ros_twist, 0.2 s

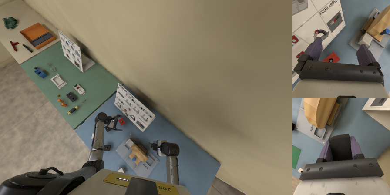R 163 -75 989, -7 42 -91, 99 15 0, 45. L 283 228 961, -1 -82 -58, -100 1 0, 94. Base. Head 10 68. Camera 216 10 1803, 37 7 -93, 17 -98 0

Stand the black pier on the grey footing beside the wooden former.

right_twist: {linear: {x: -0.080, y: 0.000, z: -0.042}, angular: {x: 0.00, y: 0.00, z: -0.31}}
right_gripper: {position: 0.035}
left_twist: {linear: {x: 0.000, y: 0.000, z: 0.000}, angular: {x: 0.00, y: 0.00, z: 0.00}}
left_gripper: {position: 0.094}
cmd_vel: {linear: {x: 0.000, y: 0.000}, angular: {z: 0.00}}
head: {pan: 0.00, tilt: 0.00}
